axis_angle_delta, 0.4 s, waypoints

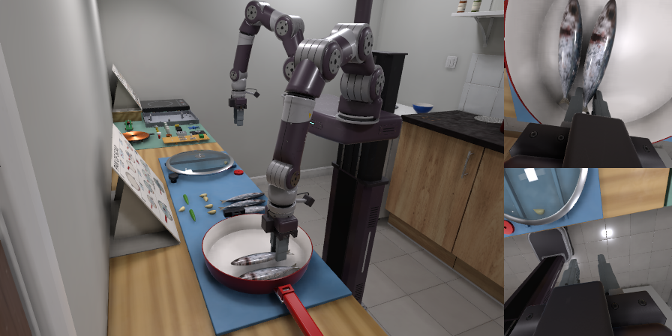R 218 -462 171, 0 1 -100, -1 -100 -1, 35. L 398 365 46, 0 0 -100, -1 -100 0, 20. Base. Camera 730 982 577, -35 -85 -39, -93 37 2

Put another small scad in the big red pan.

right position: 0.1 0.0 0.0
left position: 0.0 0.0 -1.4; rotation: -0.01 -0.40 0.92 1.1; gripper: 1.1
base: 0.0 0.0 0.0
